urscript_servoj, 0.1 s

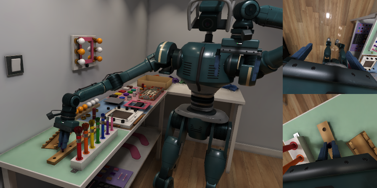R joints 44 48 -39 58 60 -67 -1, 572 -476 50, 30 1 -95, -2 -100 -1, 14. L joints 133 43 -102 107 -56 98 -117, 379 173 438, 0 0 -100, 0 -100 0, 110. Torso joints 459. Base. Camera 1166 226 556, -85 -45 -27, -48 88 5
servoj([0.7600, 0.8291, -0.6765, 1.0057, 1.0405, -1.1703, -0.0237]) # right
rq_move(223) # right
servoj([2.3160, 0.7565, -1.7883, 1.8658, -0.9725, 1.7107, -2.0480]) # left
rq_move(0) # left
set_torso([0.459])
set_base([0.000, 0.000, 0.0000])

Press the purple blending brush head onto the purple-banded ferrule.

servoj([0.8085, 0.8982, -0.6984, 1.1094, 1.0814, -1.2544, 0.0198]) # right
rq_move(255) # right
set_base([0.000, 0.000, -0.0001])
